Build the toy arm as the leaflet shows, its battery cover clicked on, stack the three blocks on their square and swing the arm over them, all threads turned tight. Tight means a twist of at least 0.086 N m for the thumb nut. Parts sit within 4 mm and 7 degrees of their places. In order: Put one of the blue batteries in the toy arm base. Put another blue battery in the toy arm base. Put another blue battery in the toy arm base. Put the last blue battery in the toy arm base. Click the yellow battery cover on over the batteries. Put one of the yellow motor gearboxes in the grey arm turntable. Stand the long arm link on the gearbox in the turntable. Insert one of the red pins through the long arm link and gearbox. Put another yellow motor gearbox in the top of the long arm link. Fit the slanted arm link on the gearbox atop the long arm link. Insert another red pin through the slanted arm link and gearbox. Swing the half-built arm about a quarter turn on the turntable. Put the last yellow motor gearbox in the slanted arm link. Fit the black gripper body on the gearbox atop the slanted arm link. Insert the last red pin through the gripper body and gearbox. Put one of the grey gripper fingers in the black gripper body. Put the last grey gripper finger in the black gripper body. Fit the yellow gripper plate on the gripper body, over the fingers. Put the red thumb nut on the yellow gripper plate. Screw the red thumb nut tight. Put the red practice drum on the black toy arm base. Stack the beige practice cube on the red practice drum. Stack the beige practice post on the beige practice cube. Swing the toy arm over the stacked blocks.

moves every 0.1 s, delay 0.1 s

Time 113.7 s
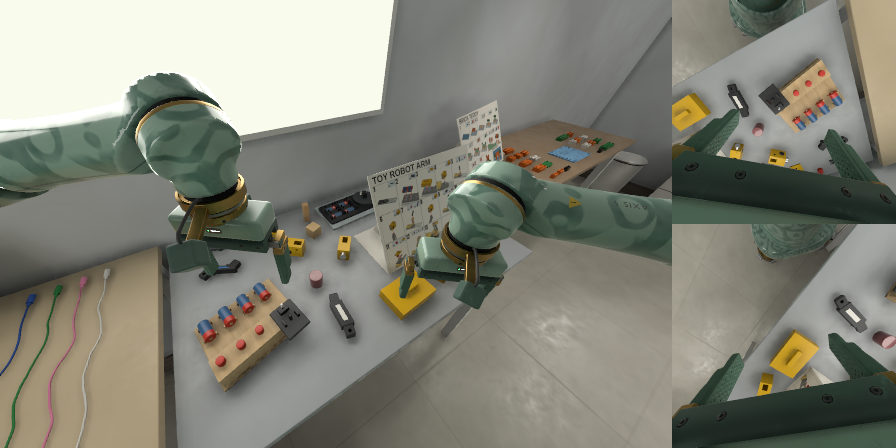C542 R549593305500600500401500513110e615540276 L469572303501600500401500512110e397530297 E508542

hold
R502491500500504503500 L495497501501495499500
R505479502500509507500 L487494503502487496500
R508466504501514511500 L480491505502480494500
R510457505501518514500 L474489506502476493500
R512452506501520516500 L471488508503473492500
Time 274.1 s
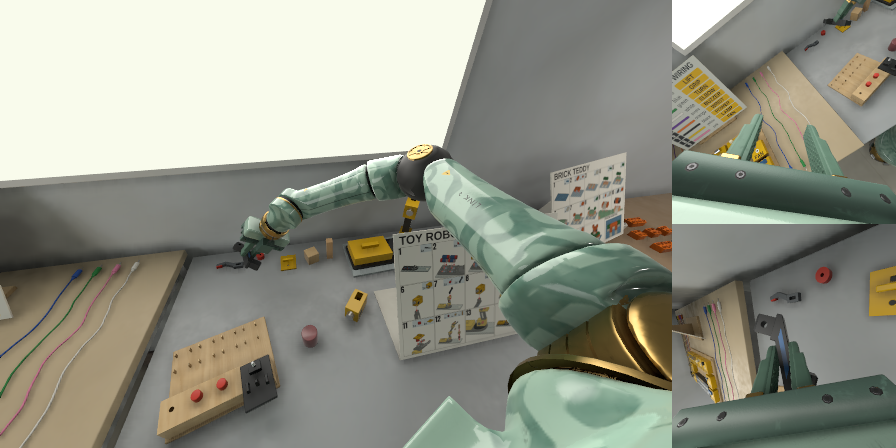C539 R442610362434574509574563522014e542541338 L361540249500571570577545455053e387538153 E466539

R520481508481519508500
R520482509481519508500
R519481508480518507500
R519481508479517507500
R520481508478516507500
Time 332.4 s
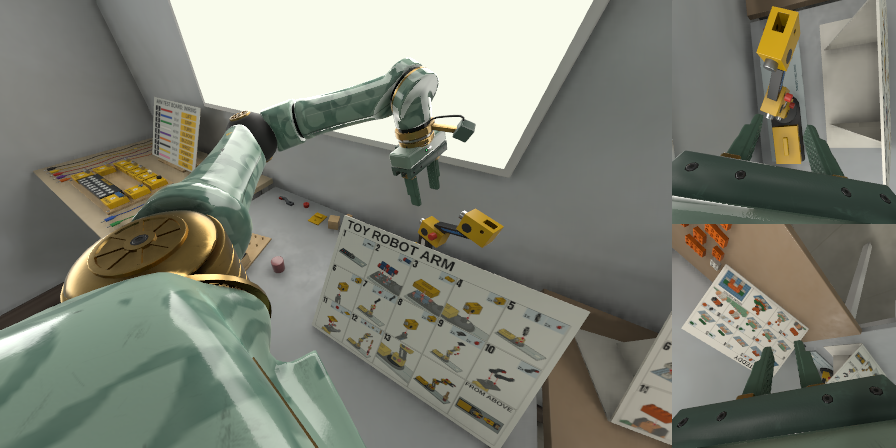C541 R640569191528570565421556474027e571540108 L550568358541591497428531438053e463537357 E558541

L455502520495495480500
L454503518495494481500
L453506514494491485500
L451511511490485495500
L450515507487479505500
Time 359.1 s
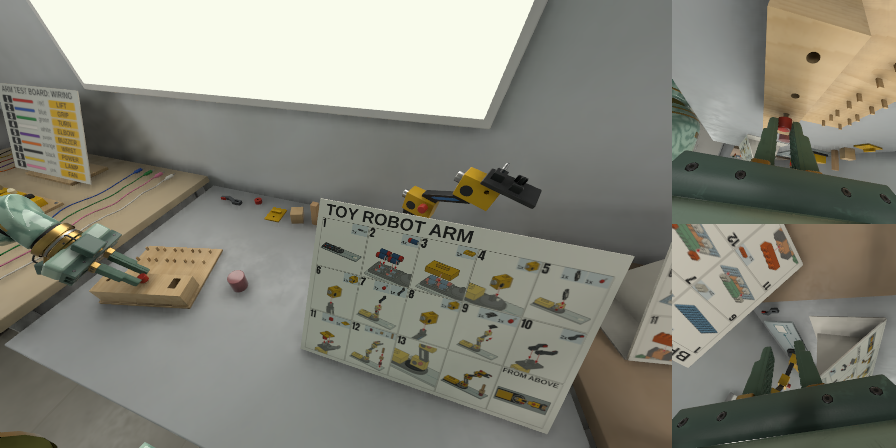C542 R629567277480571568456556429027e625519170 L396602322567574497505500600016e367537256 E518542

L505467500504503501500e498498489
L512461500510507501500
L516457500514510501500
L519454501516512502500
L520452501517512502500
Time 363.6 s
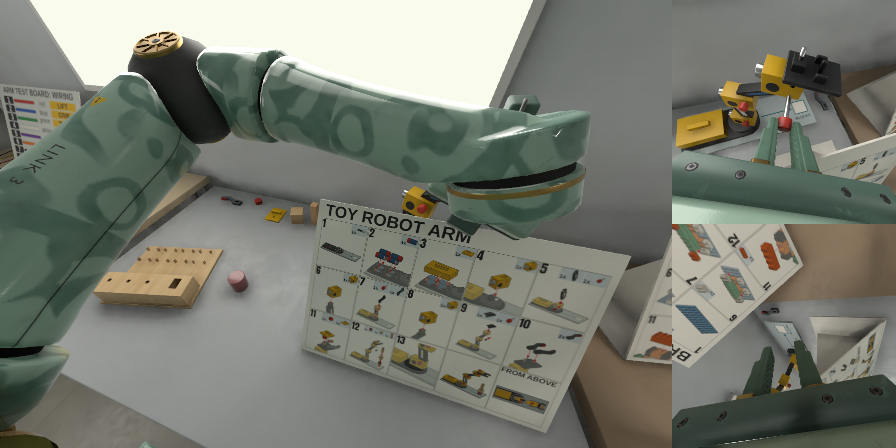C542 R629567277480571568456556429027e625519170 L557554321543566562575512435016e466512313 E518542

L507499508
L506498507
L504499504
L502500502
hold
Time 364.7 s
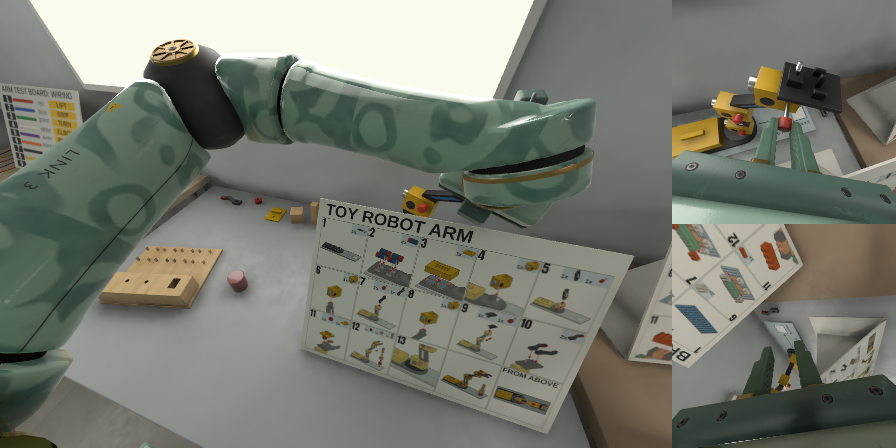C542 R629567277480571568456556429027e625519170 L562554326543566561575512434016e469514313 E518542

L505499505
L505499505
L504499505
L504499505
L505499505
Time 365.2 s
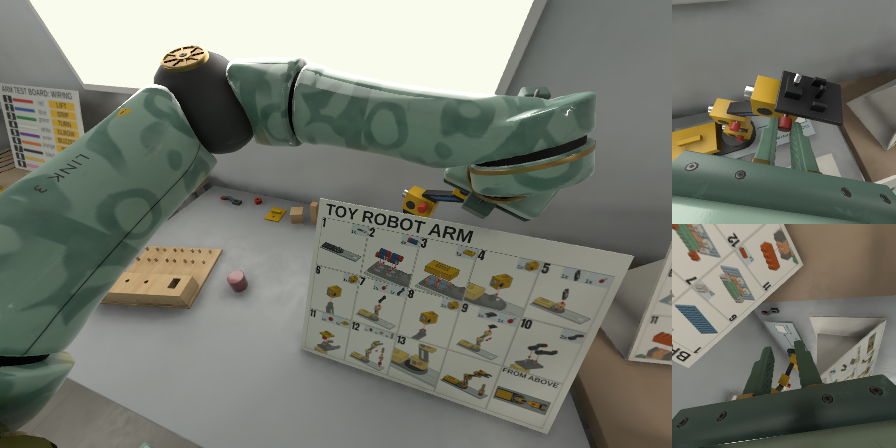C542 R629567277480571568456556429027e625519170 L565554329543566561575512434016e471515313 E518542

L505499505
hold
hold
hold
L500499500500500500513
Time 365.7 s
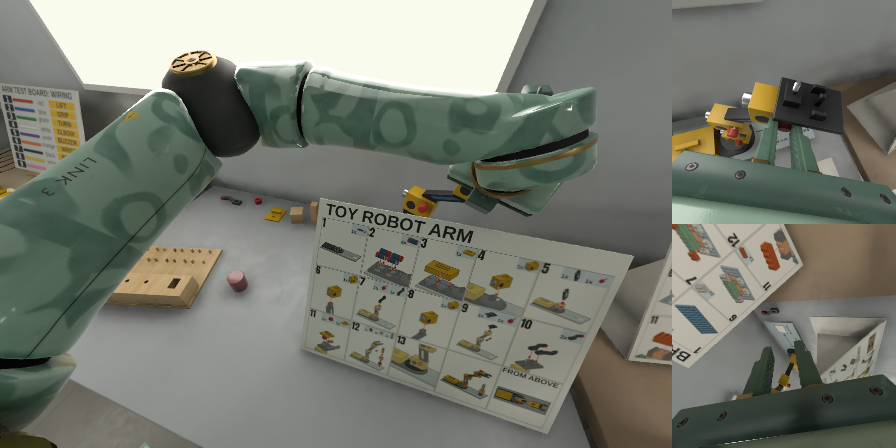C542 R629567277480571568456556429027e625519170 L567554331543566561575512434016e472516312 E518542

hold
hold
L499500499
hold
hold
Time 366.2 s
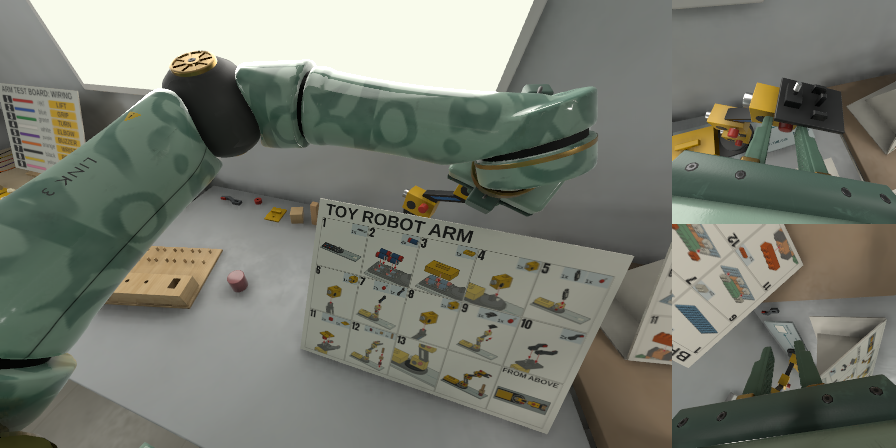C542 R629567277480571568456556429027e625519170 L567554331543566561575512434029e472516312 E518542

hold
R497499505500494495505 L494490492
R494498512500488490500 L486481486500499499500
R492498517500484486500 L477476489498497497500
R492497520500481483500 L469475496495495495500
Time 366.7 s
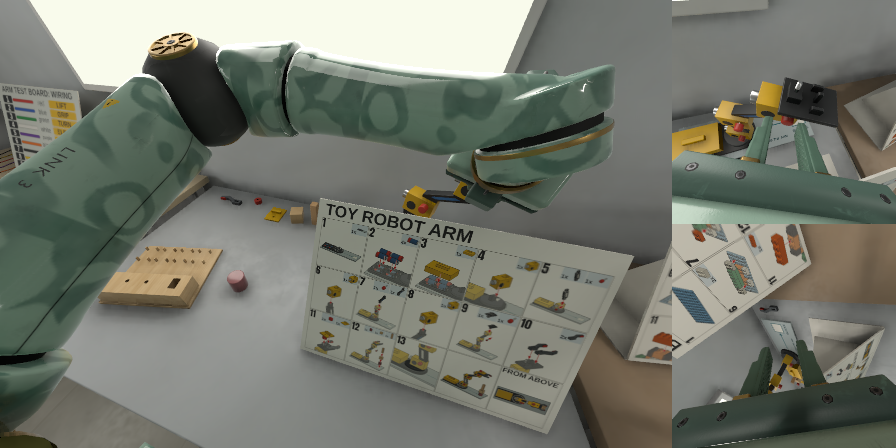C542 R627566281479573565471559425032e627521173 L563549327544566562575511435029e470513312 E518542

R492497521500480482500 L461475503493494493500
R491496521500480481500 L455477508492492491500
R492496521501480481500e513554539 L452481510492491491500
R493497522501480482500e508554545 L450487510491491491500
R492496523500480482500e504538547 L448492510490491491500
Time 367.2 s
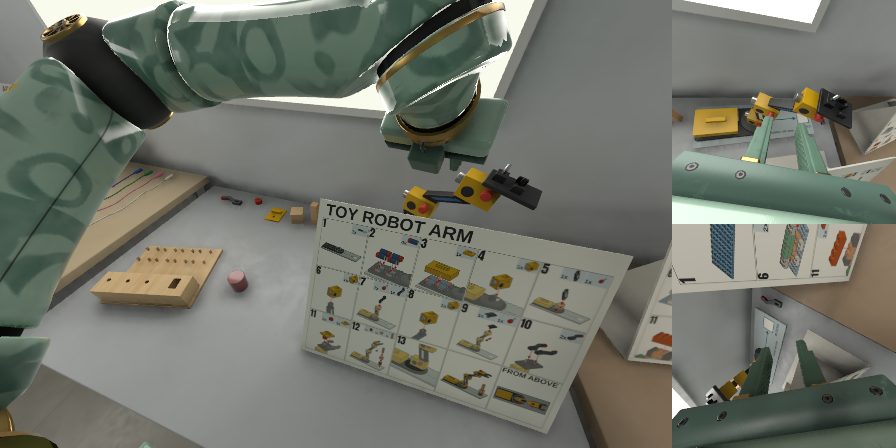C542 R623566293482580558523560424032e635540189 L540537330546567559583491446029e448510316 E518542

R490496523500479482500 L447496511490490492500
R490496522499478483500 L447499511491490492500
R491496521499478484500 L448499509491491492500
R490496522499477485500 L448500509490491492500
R490497522498477486500 L448500510491491492500
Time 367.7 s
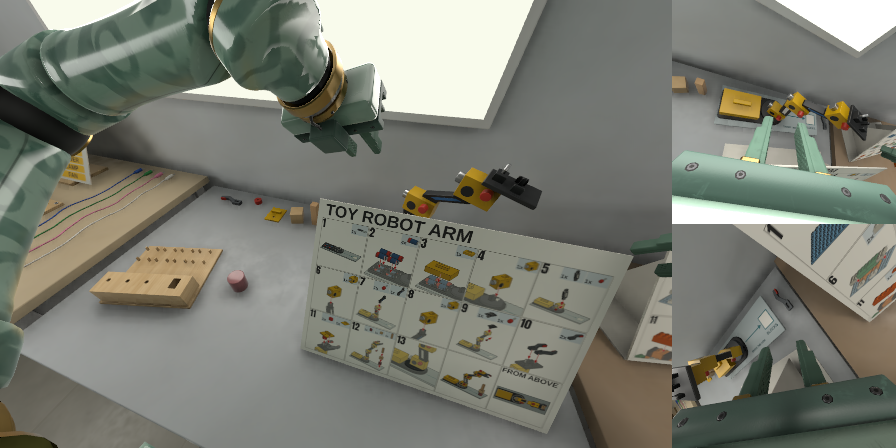C542 R618564304486585550565546440032e636551212 L514535335547568555588470462029e419518314 E518542

R490497521498476486500 L448501511491491492500
R490497521498476487500 L447501510491491492500
R491497520498476487500 L447500510491491492500
R492498520498476486500 L448499510491491492500
R494500518498476486500 L448500510490491492500
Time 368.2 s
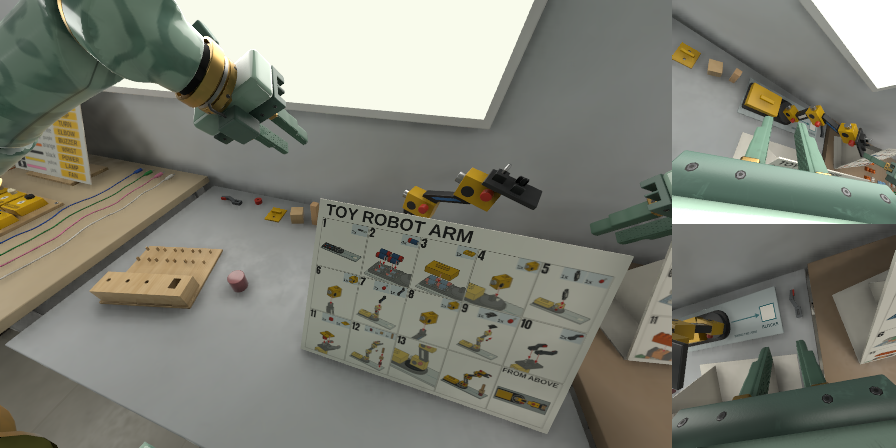C542 R612562317489591540596520481032e632546230 L483536341550570551585450486029e394528302 E518542

R496503517498477487500 L449501510491491492500
R498508519499481490500 L450504510491491491500
R500513521499487493500 L451510510490491491500
R507522518500493496500 L454519509490490492500
R512530515 L458527507490490492500
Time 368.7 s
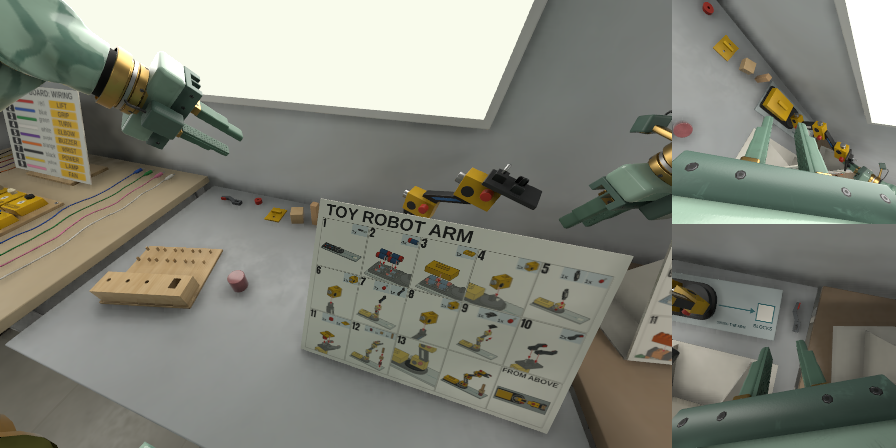C542 R611567328495594534599500515032e628542242 L455539347554570548576435510029e377535283 E518542

R513528510 L464534506490490492500
R510521506 L468540505490490493500
R505511503 L472542504490491493500
L475539504491492493500e494503484
L480531503493494495500e496504489
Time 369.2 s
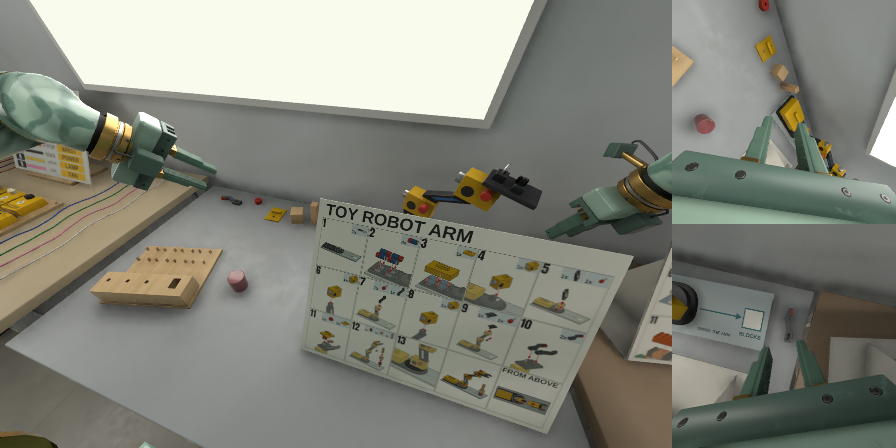C542 R616578332495594534599500515032e626547244 L437560350556570544561429535029e369536267 E518542

L486522502495496497500
R501499499 L493511500
L498503499500499500500
hold
hold
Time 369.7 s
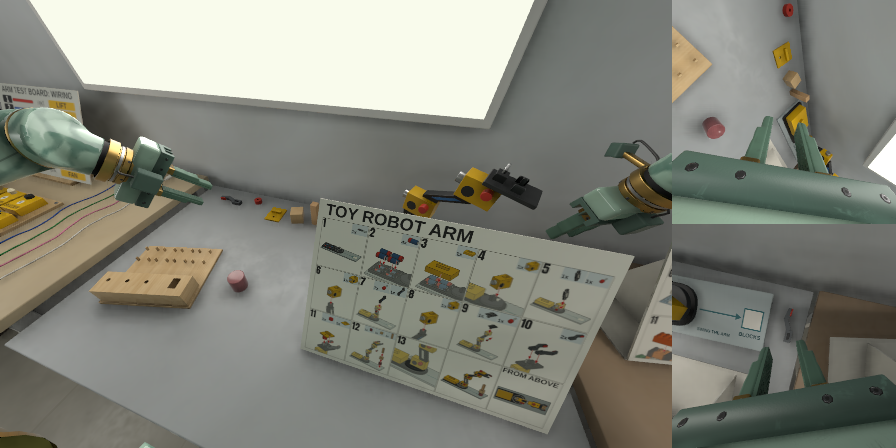C542 R616578332495594534599500515032e626547244 L432568351557570543556429542029e368537263 E518542

hold
hold
R499499500
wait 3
R499500500
Re502490499
Re504481496
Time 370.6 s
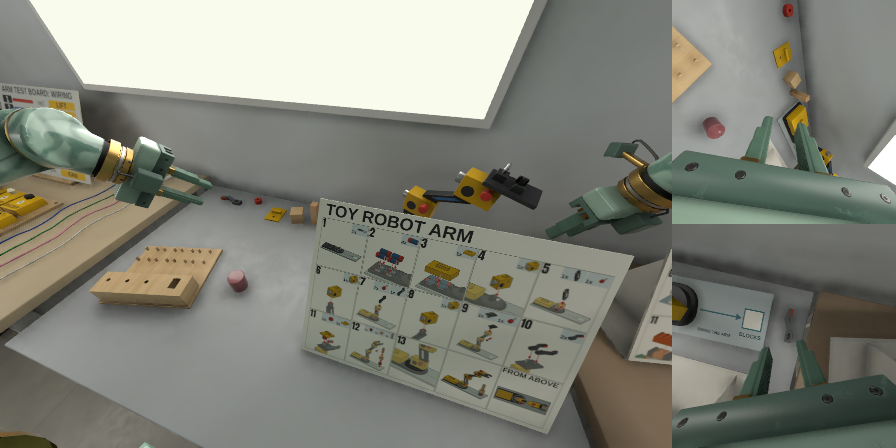C542 R616578332495594534599500515032e626547244 L432568351556571543556429542029e368537263 E518542

Re503480497
R499499499e502480497
Re502480496
R499500499500499500500e501480498
Re500480498 L499499500
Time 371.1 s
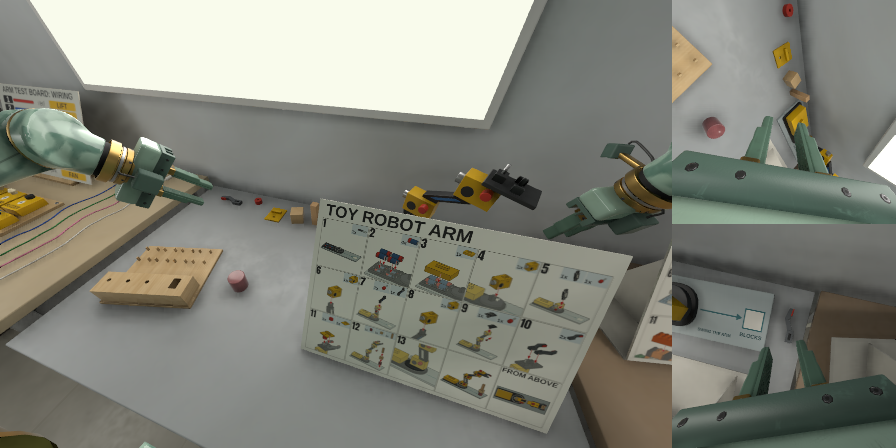C542 R616578333495594535599500515032e628537242 L432568351556571543556429542029e368537264 E518542

Re499482499
hold
hold
hold
hold
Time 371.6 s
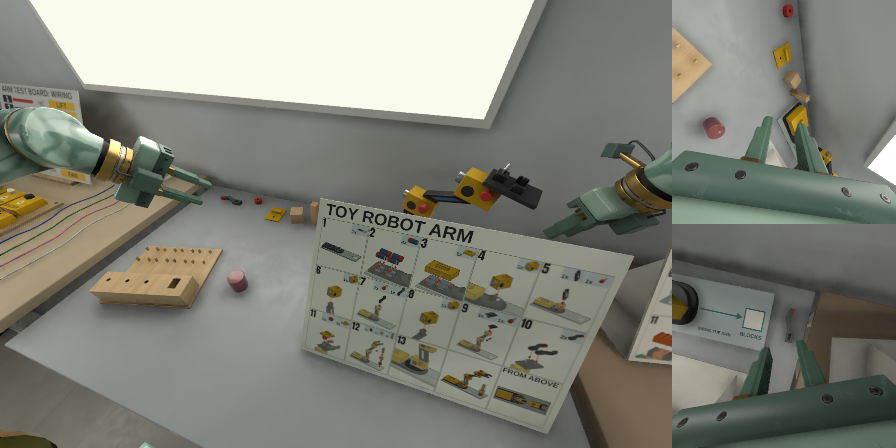C542 R616578332495594535599500515032e627530242 L432568351556571543556429542029e368537263 E518542

hold
R500515499
R500531499
R500542499499501500500
R500545499
R500539499
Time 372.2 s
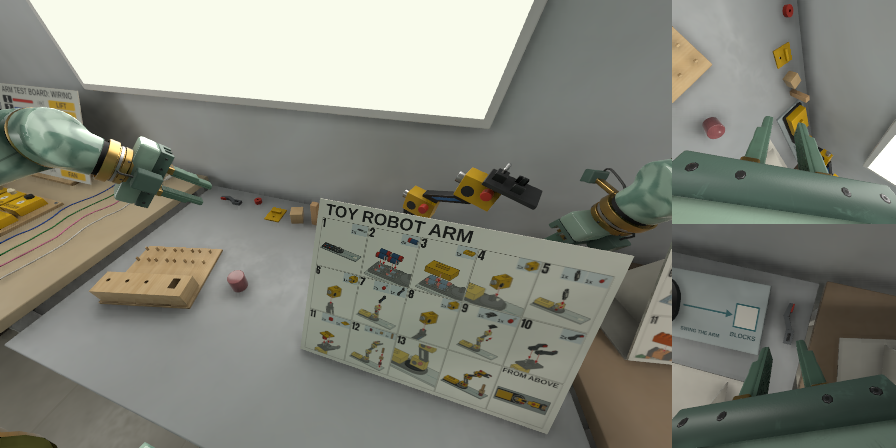C542 R616593332495594533599500514032e628536242 L432568351556571543556429542029e368537263 E518542

R500528498
R500513498
R500503499
hold
hold
R500507507
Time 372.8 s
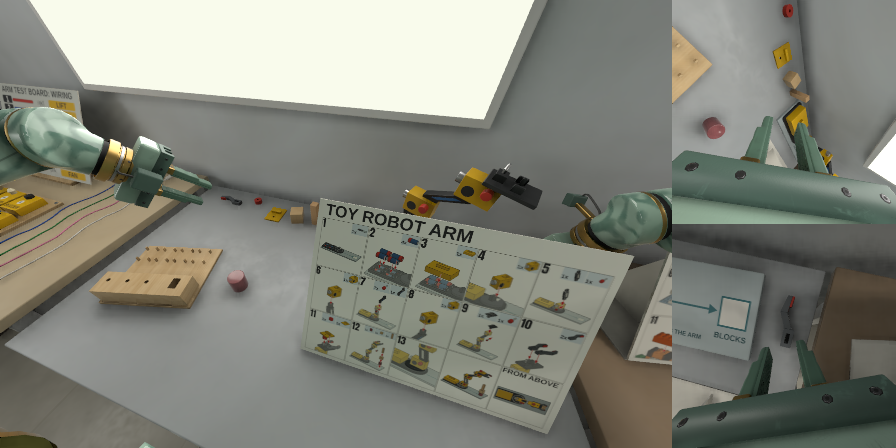C542 R616603332495594534599500514032e628542242 L432568351556571543556429542029e368537263 E518542

R501515515501501500500
R501520518
R501519516500501500500
R500517513
R500514509
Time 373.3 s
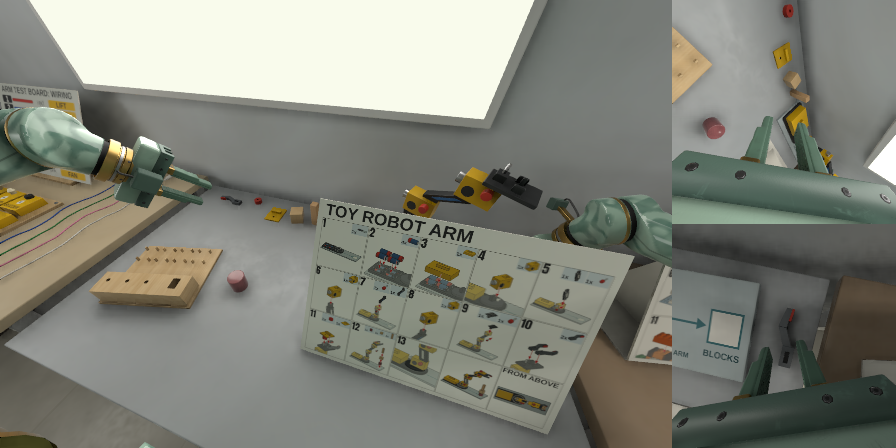C542 R617611339496594534599500513032e623546249 L432568351556571543556429543029e368537263 E518542

R499513506501500500500
R499512504
R499507502
hold
hold
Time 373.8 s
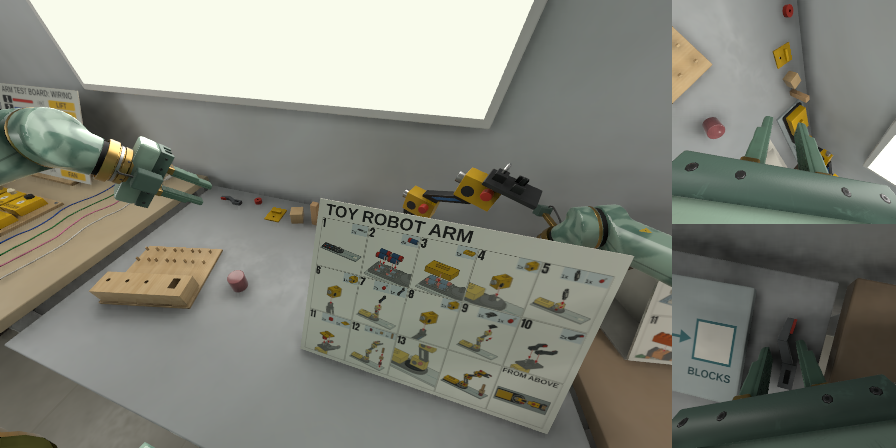C542 R617617343496594534599500513032e620550253 L432568351556571543556429542029e368537263 E518542

R501500499
R501500499500500500468
hold
hold
hold
R499498500
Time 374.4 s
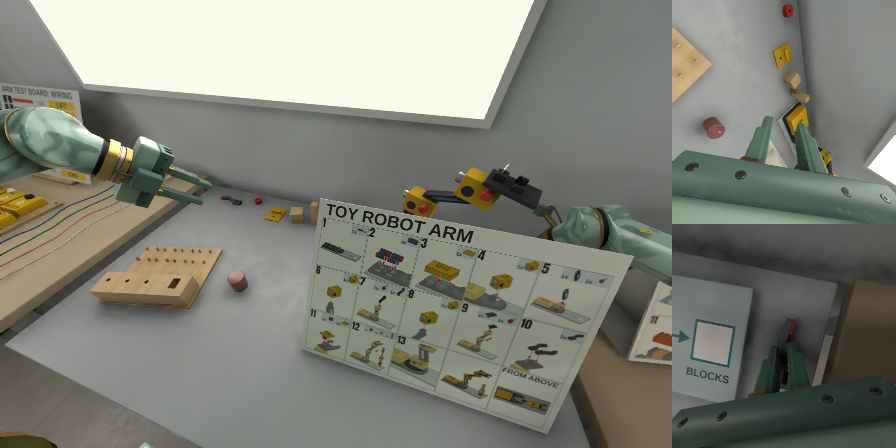C542 R617618343496594535599500513010e620550253 L432568351556571543556429542029e368537263 E518542

R499488500
R500476499500502500500
R499465497499508501500 L500499499
R497459496498515501500
R497454495498521502500
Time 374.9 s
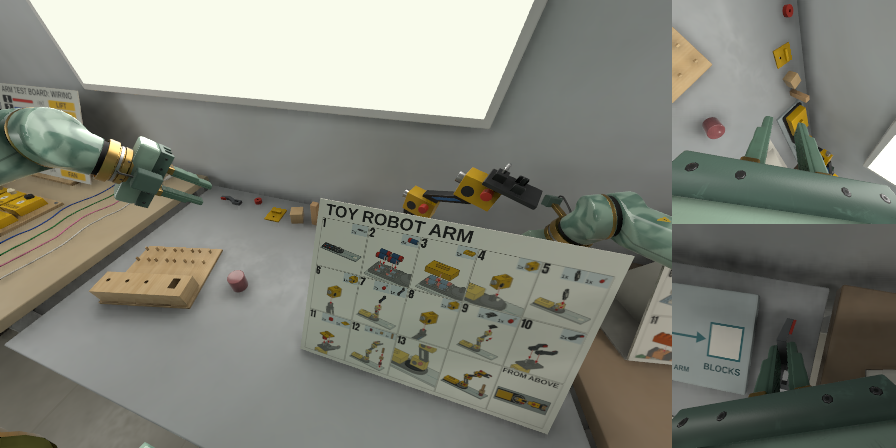C542 R616608342497594534600500507010e621545252 L432568351556571543556429542029e368537263 E518542

R497449494497524502500
R496447493497524502500
R495447494497524503500e495467502
R496448494497524503500
R496447493497524502500
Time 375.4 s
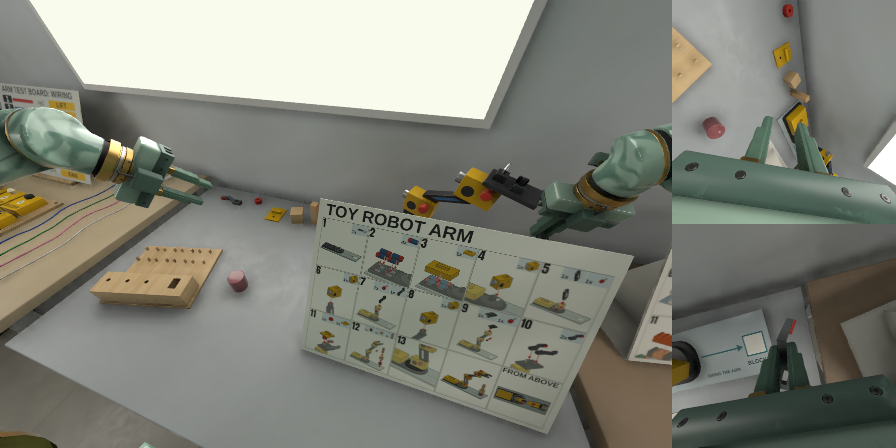C542 R615584339506595530595504469010e622530251 L432568351556571543556429542029e368537263 E518542

R495447493497524502500
R495447493497524502500
R495447493497525502500
R494448493497525503500
R492450493496525503500
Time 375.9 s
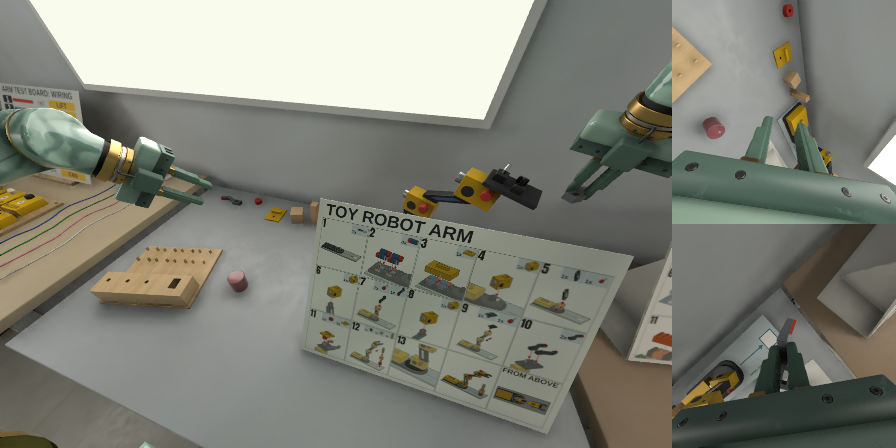C542 R612552335513597521567506426010e615513253 L432568351556571543556429542029e368537263 E518542

R488452494496527502500
R479459496498528501500
R470468499499528500500
R462484502499528499500
R457499506499528498500
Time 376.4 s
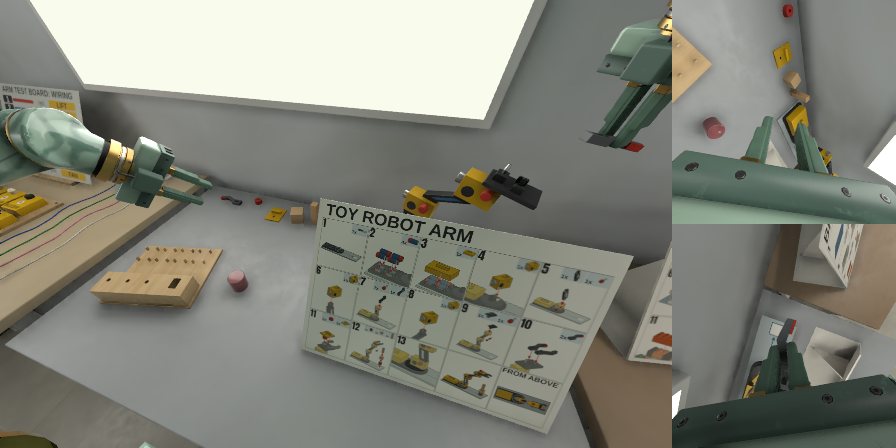C542 R603529332516598509522505403010e599499260 L432568351556571543556429542029e368537264 E518542

R463515510499526498500
R472525513500522498500
R482526512500517498500
R490521508500511499500
R496511504501505499500
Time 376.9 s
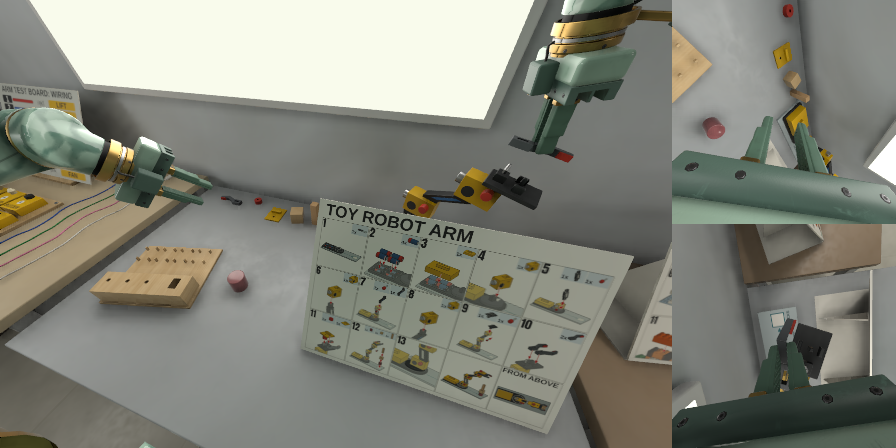C542 R585537338522598499477505403010e585503270 L432568351556571543556429543029e368537263 E518542

hold
R500499499
hold
R501500498
R507501490
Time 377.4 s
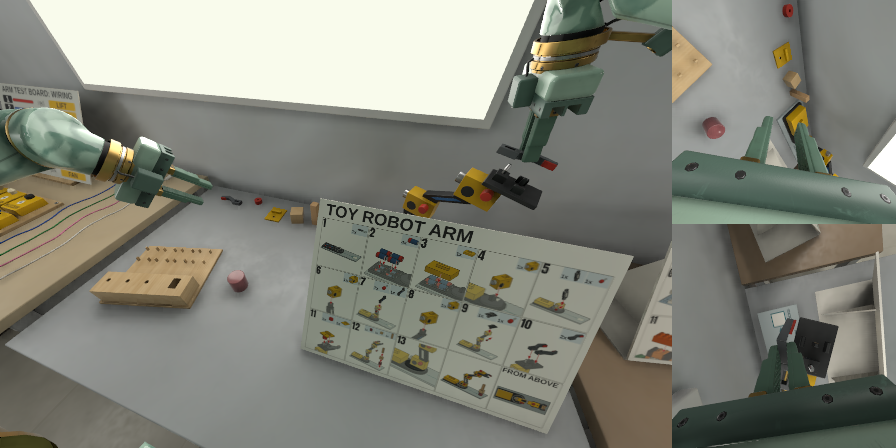C542 R584540339523597499473506404010e584505271 L432568351556571543556429542029e368537263 E518542

R512502481
R514504477501501501500
R512507479
R506509488
R501510496
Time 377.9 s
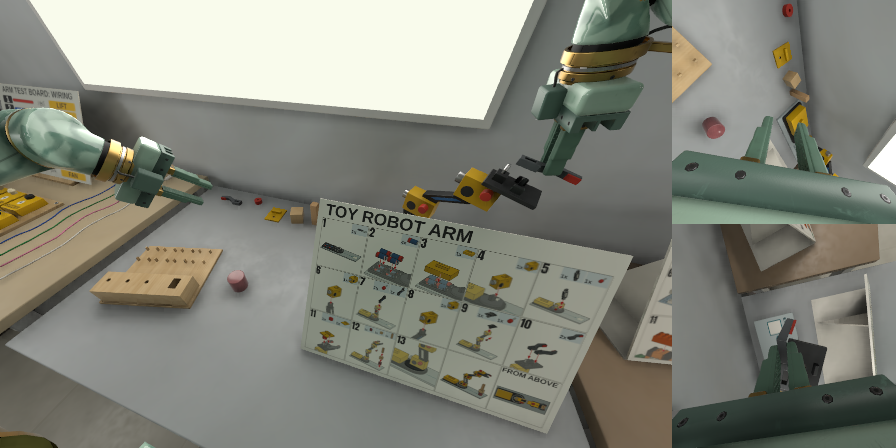C542 R590542331522598500472507404010e598504263 L432568351556570543556429542029e368537263 E518542

R499510500
R499508500
R500504500
hold
R499500499
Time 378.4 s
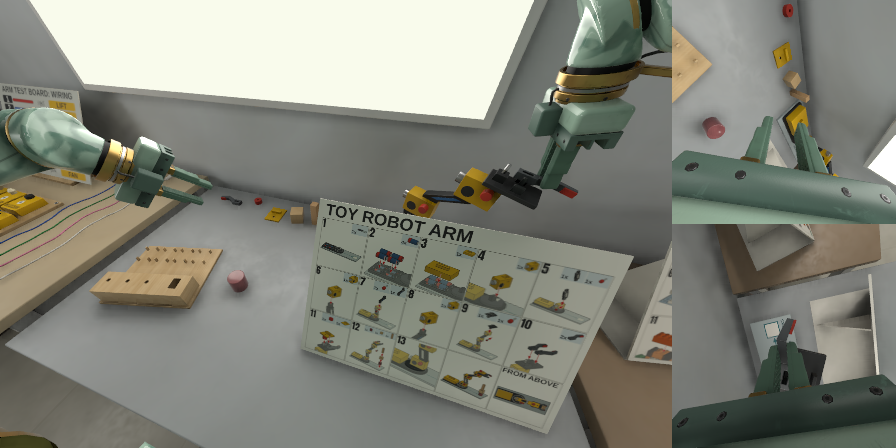C542 R590547330522598499472506404010e600507263 L432568351556571543556429542029e368537263 E518542

hold
hold
R500503500
R499505500
R500504500
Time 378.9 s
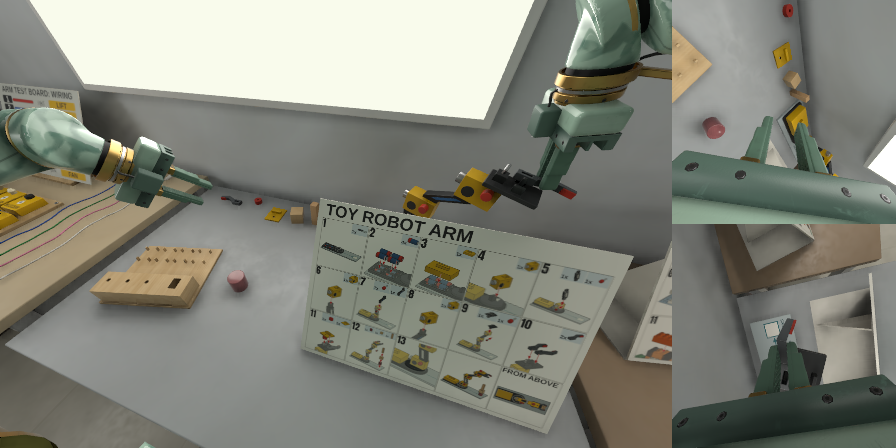C542 R590548330522598500472506404010e601507263 L432568351556571543556429542029e368537263 E518542

hold
hold
hold
R499501499
R499502499
hold
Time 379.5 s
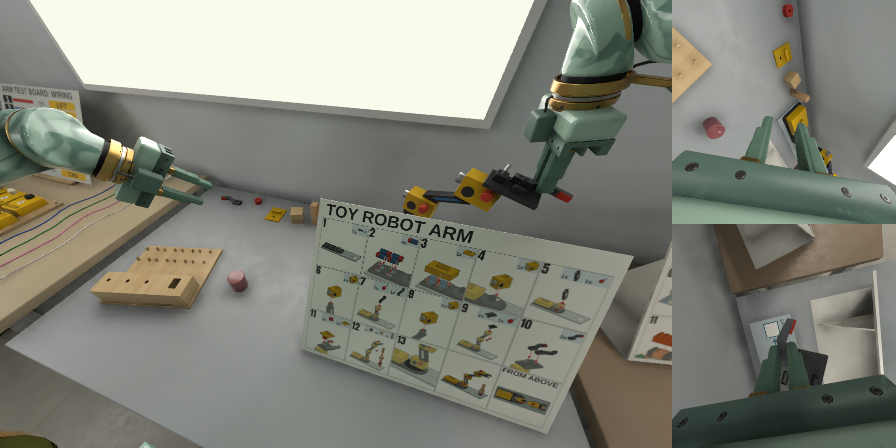C542 R589549330522598500472506404010e601508263 L432568351556571543556429542029e368537263 E518542

R500501500
hold
hold
R499501500500500500512
hold
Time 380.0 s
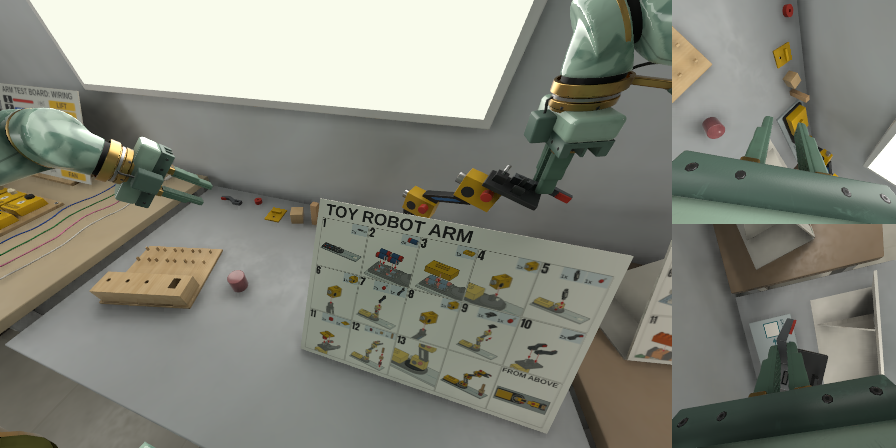C542 R590549330522598500472506404015e601508263 L432568351556571543556429542029e368537264 E518542

hold
R500499499
hold
hold
R498487500 L490505502498497503503
R497475499 L478512504496493507500
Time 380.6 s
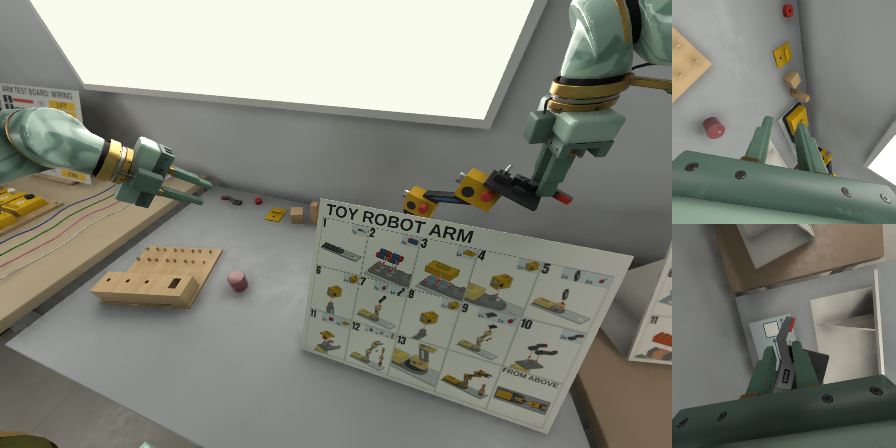C542 R589549330522598499472506404022e601508263 L431568351556571543556430543029e368537263 E518542

R500467494503500501500 L469516506494491510500
R509465488506500503500 L464519506493489511500
R520468480508500504500 L463520506493488512500
R526474473510500505500 L462520507493488513500
R530482469511500506500 L463519507493489513500
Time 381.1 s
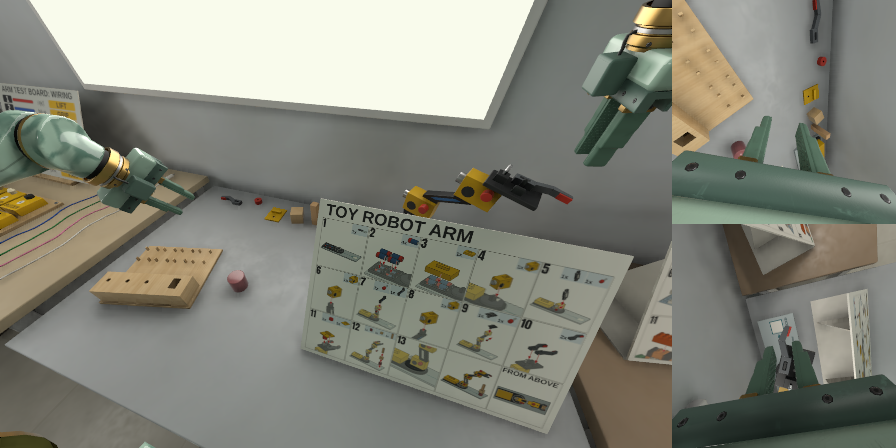C542 R594532324517598510472514405022e605501255 L413579355532585542558447562032e368536264 E518542

R533490467511501507500 L463519506493488513500
R533495466511501507500 L462520506493488513500
R534498465511500506500 L462519506493488513500
R534500466510500506500 L462519506493488512500
R533503466510501506500 L462519506493489512500
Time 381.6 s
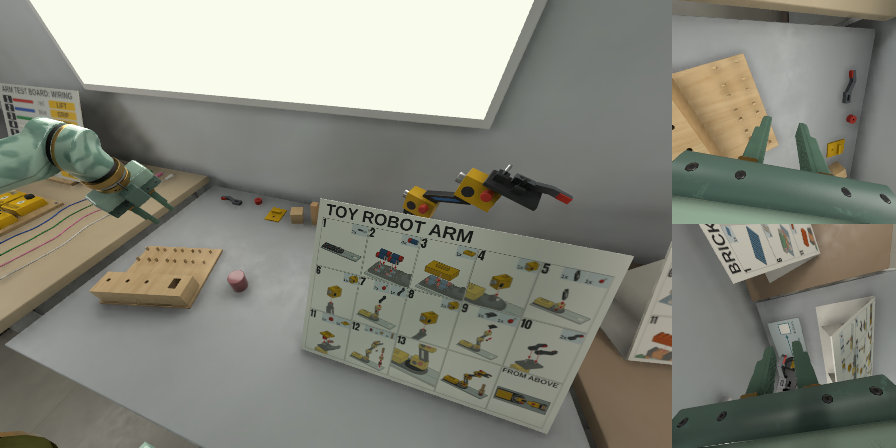C542 R612528306505595531469531410022e626508230 L392589358503594533552470580032e370538270 E518542

R531511467511501507500 L461519506493489513500
R528520471512500508500 L463518505493489513500
R522530477512499508500 L464517505493489513500
R516538483511499507500 L466516505493489512500
R511543488510500507500 L473513504495491510500
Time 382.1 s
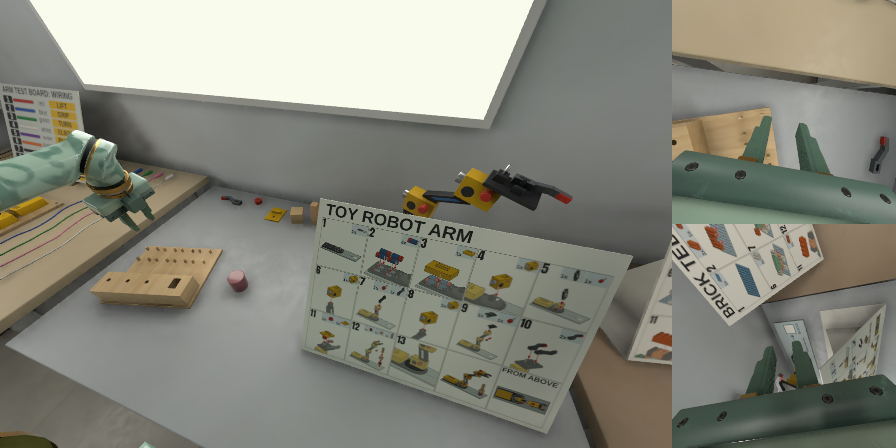C542 R627540291492585552463546419022e636527202 L371600361476596517537493592032e374542279 E518542

R507545491509500507500 L482509503497494507500
R506545491509499507500 L490504501
R506541492509499506500
R504532494507500505500 L499499500500500501500
R503522496505500504500
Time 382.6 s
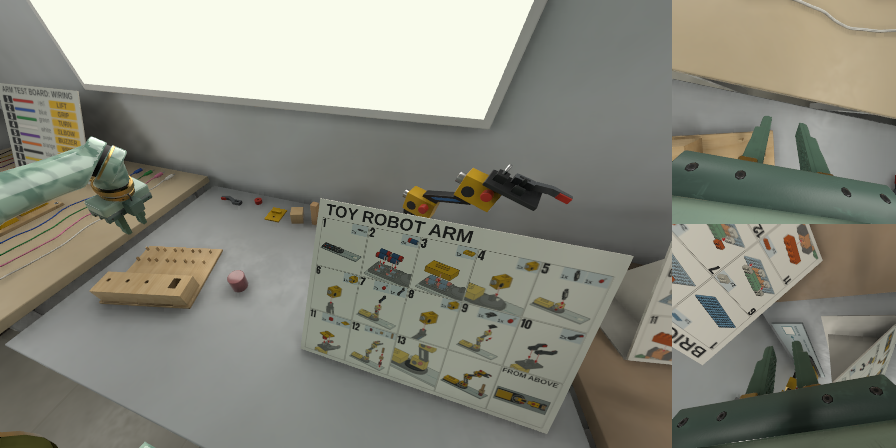C542 R631564286482573565457554428022e633539181 L364603362468594511530499595032e377544284 E518542

R501511498
R500503499
hold
hold
B499502497
B498508485
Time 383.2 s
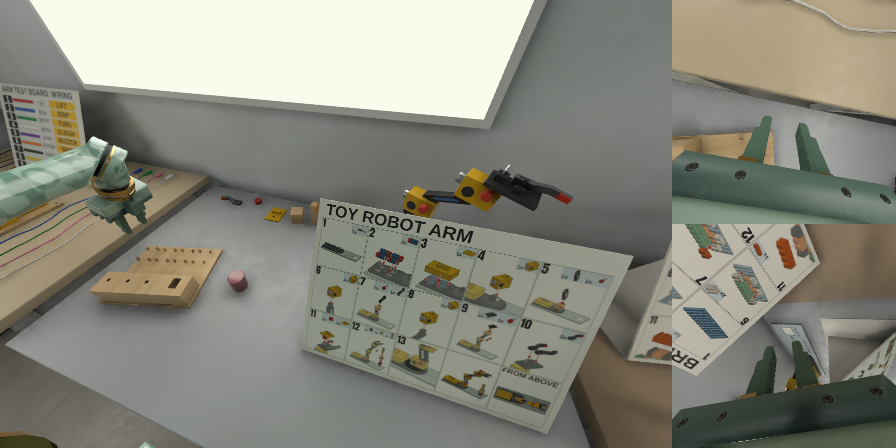C542 R632568286480571568456555429022e632540177 L364603362467594511530500595032e378544285 E518542

B497516469
B496523456
B494529444
B493532436
B494535432
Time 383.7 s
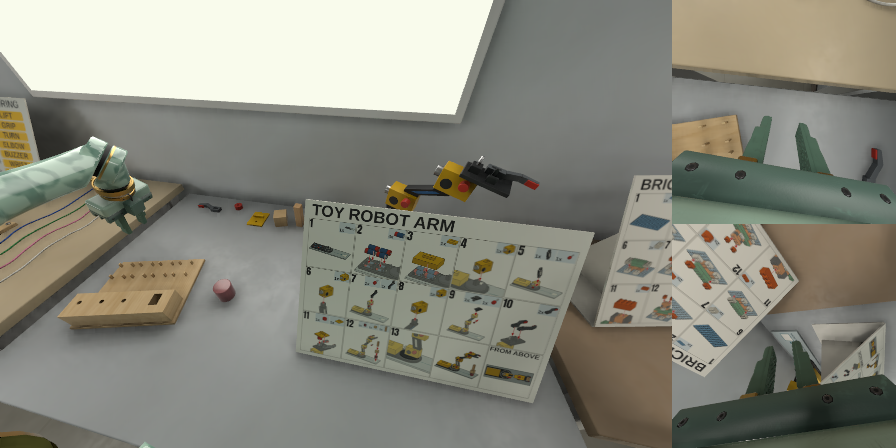C542 R632568286480571568456555429022e632540177 L364603362467594511530500595032e377544285 E518542

B494535432
B494532439
B495527447
B496521459
B497513474
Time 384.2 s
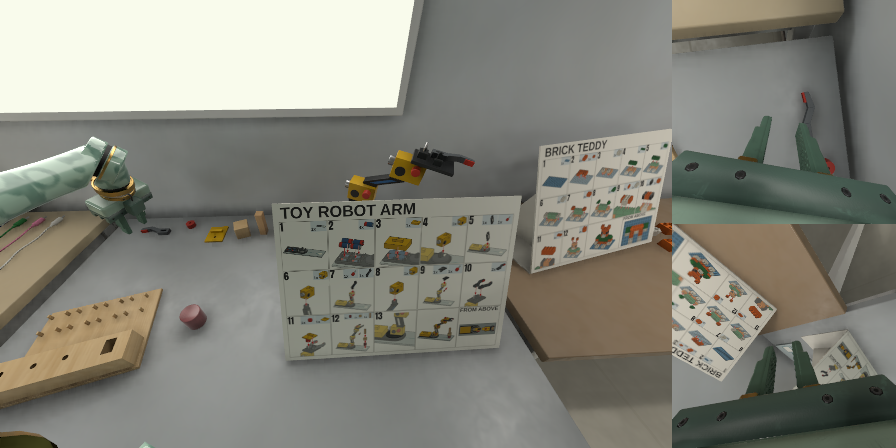C542 R632568286480571568456555429022e632540178 L365603363467594511530500595032e378544285 E518542

B498505490
L501499499
hold
hold
hold
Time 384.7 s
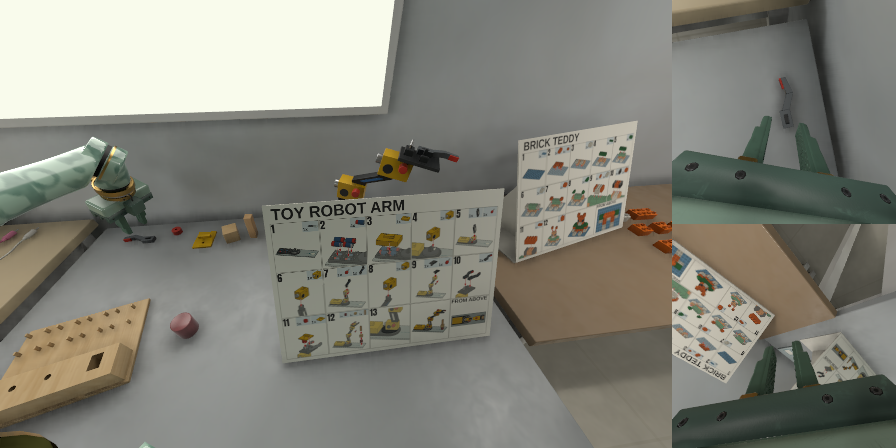C542 R632568286480571568456555429022e632540177 L365603362467594511530500595032e377544285 E518542

hold
L499501500
L494508502
L489516504
L487520505
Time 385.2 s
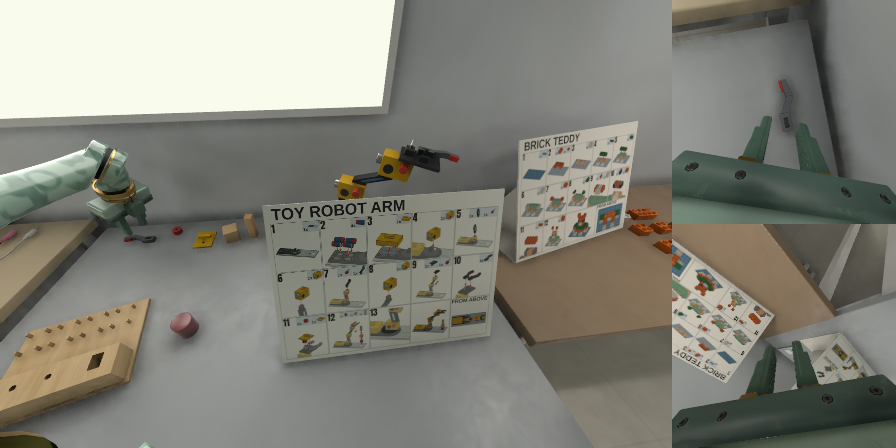C542 R632568286480571568456555429022e632540178 L363606363467594511530500595032e378545285 E518542

L487520506500499499500
L490517504
L493514503
L494512501
L496511501
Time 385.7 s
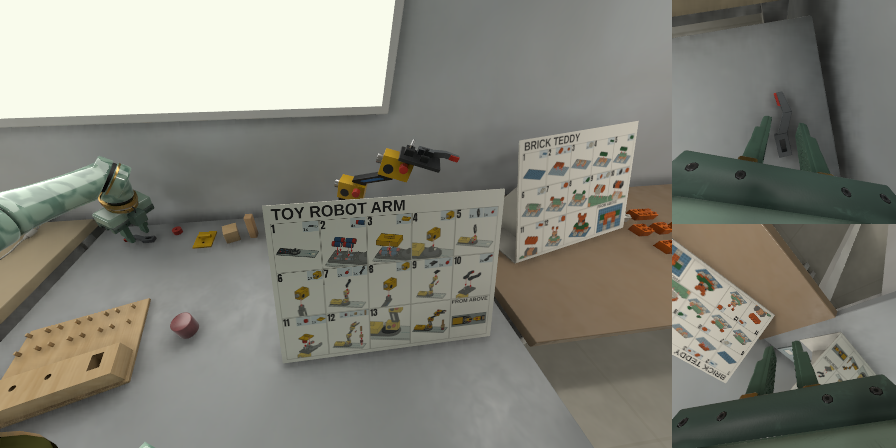C542 R632568286480571568456555429022e632540177 L357616366468594510529500596032e381549289 E518542

L497507500
hold
hold
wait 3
L501499500
L501499501
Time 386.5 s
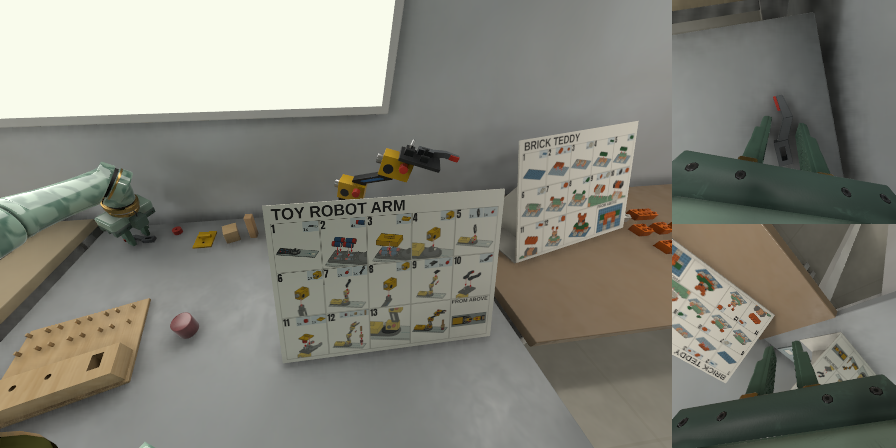C542 R632568286480571568456555429022e632540177 L356618366468594510530500596032e382550290 E518542

L501500501
hold
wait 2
L500499499500500500467
hold
hold
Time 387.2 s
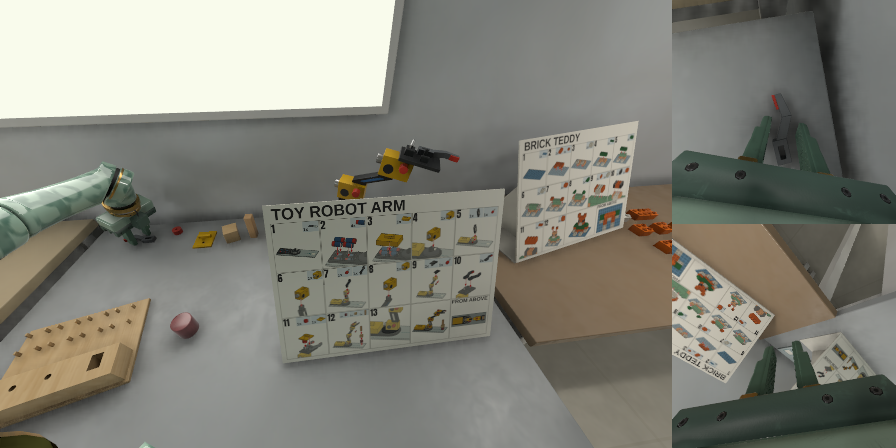C542 R632568286480571568456555429022e632540177 L357619366468594510530500596032e382550290 E518542

hold
L501494500
L502484499
L508477498502502498500
L518477496504505494500
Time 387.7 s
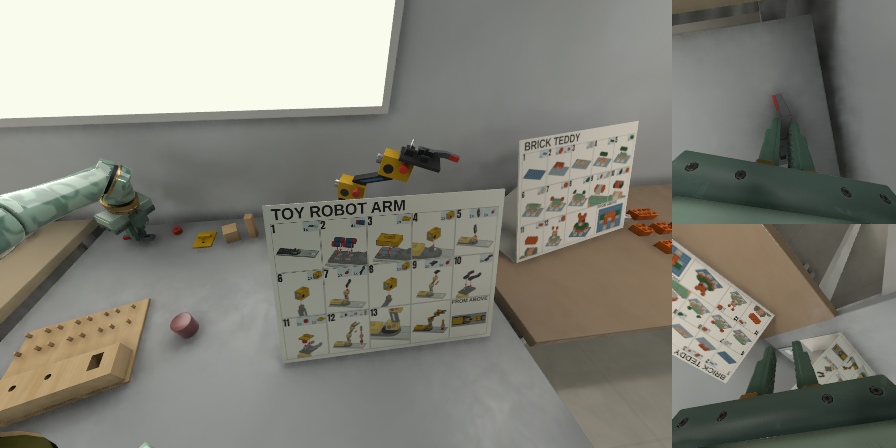C542 R632568286480571568456555429022e632540177 L357615366468594510530500596010e382549289 E518542

L529478494505507490500
L537478493506509488500
L541477492506509487500
L542476492507509486500
L543475492507510486500
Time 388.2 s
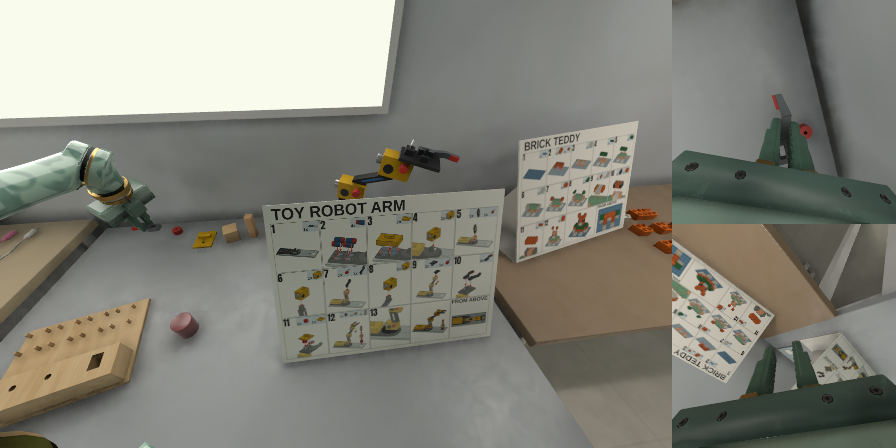C542 R632568286480571568456555429022e632540177 L371604364483596522540486591010e374542279 E518542

L543475491507510486500
L543475491507510486500
L543475491507510486500
L542475491506510486500
L542474491507510486500
